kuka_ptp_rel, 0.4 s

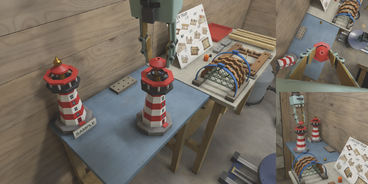R joints -45 47 72 -14 70 -55, 716 585 331, 7 -24 -97, -96 -28 0, 60. Torso joints 179. Camera 375 1061 664, 52 -57 -64, -74 -67 0

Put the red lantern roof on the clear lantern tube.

PTP_REL {A1 0.01, A2 1.08, A3 0.99, A4 -0.19, A5 -2.00, A6 0.53}
GRIP(37.7)
